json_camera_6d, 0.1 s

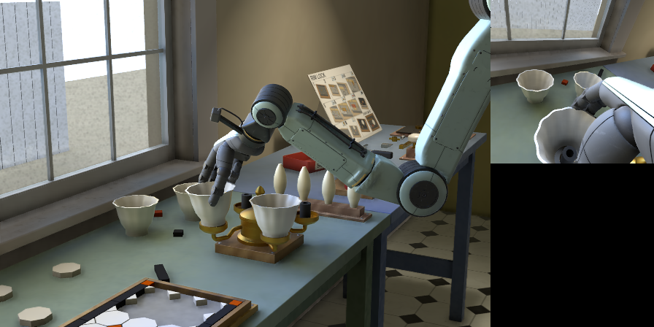R -74 61 1610, -38 91 15, -19 -23 95, 90, tips 20 5 148, 31 118 149, 8 112 150, -13 52 67. Base. Camera 1377, 0 -97 -23
{"arm": {"position": [-0.074, 0.061, 1.610], "rotation": [-0.907, -0.331, -0.260, -0.189, -0.233, 0.954], "gripper": 0.090, "thumb": [0.020, 0.005, 0.148], "index": [0.031, 0.118, 0.149], "middle": [0.008, 0.112, 0.150], "ring": [-0.013, 0.052, 0.067]}, "base": [0.000, 0.000, 0.000]}

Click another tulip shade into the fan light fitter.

{"arm": {"position": [-0.073, 0.065, 1.611], "rotation": [-0.891, -0.366, -0.267, -0.189, -0.236, 0.953], "gripper": 0.076, "thumb": [0.023, 0.057, 0.139], "index": [0.029, 0.085, 0.150], "middle": [0.008, 0.086, 0.146], "ring": [-0.013, 0.052, 0.067]}, "base": [0.000, 0.000, 0.000]}
